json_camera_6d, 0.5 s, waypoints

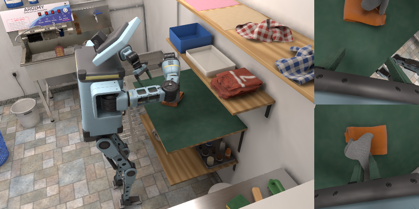R 103 -152 1819, 10 72 69, 36 -67 65, 13. L -78 -171 1937, 49 82 30, -54 55 -63, 101. Base. Camera 2092, -5 -77 -64
{"right": {"position": [0.103, -0.152, 1.819], "rotation": [-0.927, -0.180, 0.330, 0.361, -0.670, 0.649], "gripper": 0.013}, "left": {"position": [-0.078, -0.171, 1.937], "rotation": [0.682, -0.149, -0.716, -0.542, 0.553, -0.632], "gripper": 0.101}, "base": [0.000, 0.000, 0.000]}

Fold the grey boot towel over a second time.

{"right": {"position": [0.103, -0.140, 1.789], "rotation": [-0.982, -0.033, 0.187, 0.158, -0.690, 0.706], "gripper": 0.009}, "left": {"position": [-0.077, -0.171, 1.936], "rotation": [0.682, -0.156, -0.714, -0.538, 0.553, -0.635], "gripper": 0.101}, "base": [0.000, 0.000, 0.000]}
